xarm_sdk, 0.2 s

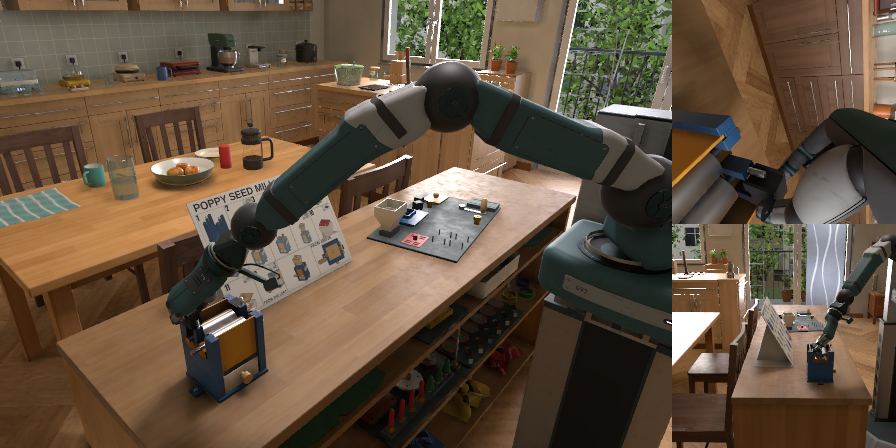R 542 -562 963, -16 -59 -79, 98 -5 -16, 10, tips 15 29 124, 15 62 125, 7 45 63. Base. Camera 876 128 1474, -66 -63 -42, -69 72 1
arm.set_servo_cartesian([542.2, -562.4, 962.9, -168.3, 36.5, 93.9])
arm.set_gripper_position(85)
arm.move_thumb(15.4, 28.8, 124.5)
arm.move_index(15.3, 61.9, 125.4)
arm.move_middle(6.8, 44.9, 62.7)
base.move(0.0, 0.0, 0.0)

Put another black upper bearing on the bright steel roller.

arm.set_servo_cartesian([541.2, -559.4, 959.4, -173.2, 41.2, 90.7])
arm.set_gripper_position(0)
arm.move_thumb(16.3, 39.7, 121.1)
arm.move_index(16.6, 50.7, 121.8)
arm.move_middle(6.8, 44.9, 63.5)
base.move(0.1, 0.0, 0.0)
